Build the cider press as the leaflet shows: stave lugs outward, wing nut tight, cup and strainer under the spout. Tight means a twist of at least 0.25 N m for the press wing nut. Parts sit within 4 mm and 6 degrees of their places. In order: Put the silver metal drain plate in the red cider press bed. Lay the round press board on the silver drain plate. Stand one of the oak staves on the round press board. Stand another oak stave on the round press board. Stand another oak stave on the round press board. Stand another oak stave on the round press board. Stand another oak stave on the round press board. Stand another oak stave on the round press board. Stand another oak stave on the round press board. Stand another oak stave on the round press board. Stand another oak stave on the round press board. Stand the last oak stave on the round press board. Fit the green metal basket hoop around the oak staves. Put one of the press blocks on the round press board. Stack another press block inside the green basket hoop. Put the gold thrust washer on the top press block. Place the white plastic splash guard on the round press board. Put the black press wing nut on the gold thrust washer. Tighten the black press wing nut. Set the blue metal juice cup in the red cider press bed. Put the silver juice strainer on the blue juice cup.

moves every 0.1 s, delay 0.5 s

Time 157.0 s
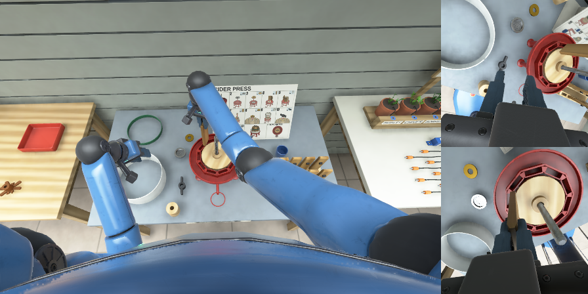C561 R481682370501600500591499459011e520624301 L431672331520590538589467531030e445652241

hold
hold
R500508499
R500517499
R500521500
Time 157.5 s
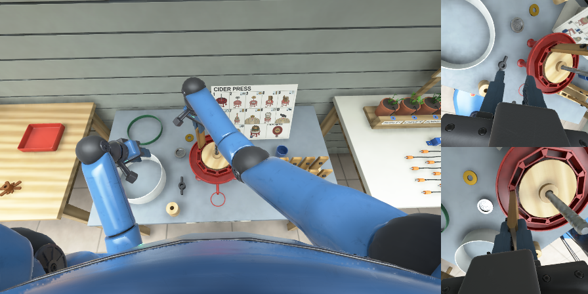C561 R478687369500600500583500444011e519623300 L431672331520590538589467531030e445652241

R500520500500501499500
R500511500
R500503499
hold
hold
hold
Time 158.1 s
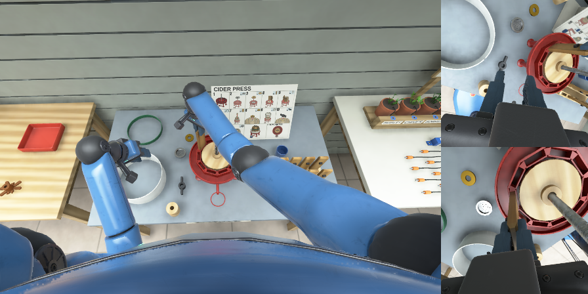C561 R478694369500600500583500444011e518622302 L431672331520590538589467531030e445652241

R501499500500500500519
hold
hold
hold
hold
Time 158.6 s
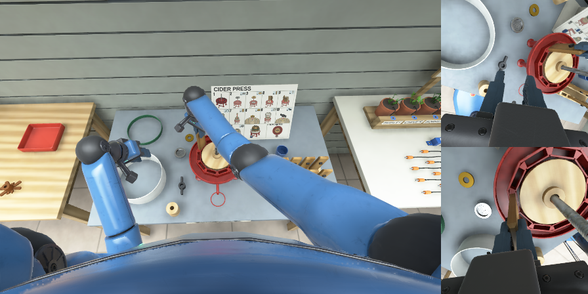C561 R477696369500600500583500444011e518622302 L431672331520590538589467531030e445652241

hold
hold
hold
hold
R499486500
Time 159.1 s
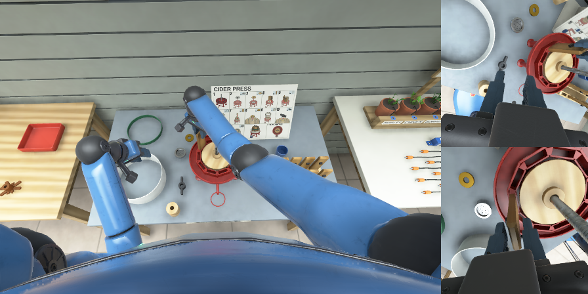C561 R478696369500600500583500444030e518622302 L431672331520590538589467531030e445652241

R502474500500500500504
R518475502500504500500
R536483504500509500500
R547492504500513500500
R551502502500515500500
